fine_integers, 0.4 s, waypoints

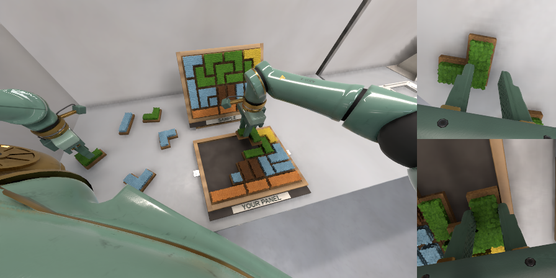R 519 55 68, 1 0 -100, 77 63 0, 29. L 188 533 55, 0 0 -100, -20 -98 0, 31. Base. Head 26 54. Camera 151 32 486, 52 25 -81, 43 -90 0
51928,5469,6814,13421,28322,-21,2899,18786,53302,5533,31234,-3101,-7,3145,0,0,0,4490,9497

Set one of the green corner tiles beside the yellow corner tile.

51928,5461,6763,13423,28320,-40,0,16819,56699,4577,31335,-2293,-49,3145,-14,6,-2,4487,9497
